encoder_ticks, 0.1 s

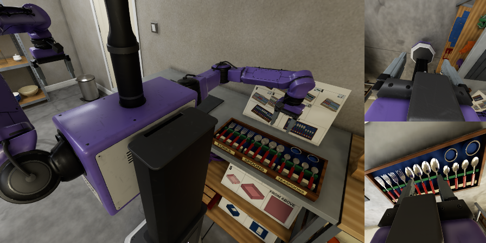R joints 74 77 -83 104 134 -124 -42, -228 -557 1007, 0 0 -100, -99 10 0, 61. L joints 146 2 41 71 8 -100 69, 523 39 1182, 0 0 -100, 0 -100 0, 94. Torso joints 759. Base. Camera -304 209 1486, 52 -60 -60, -74 -67 3
2894,2929,1098,3230,3574,642,1565,61,3706,2071,2519,2857,2134,906,2835,94,759,0,0,2048

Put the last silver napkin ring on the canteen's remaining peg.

done
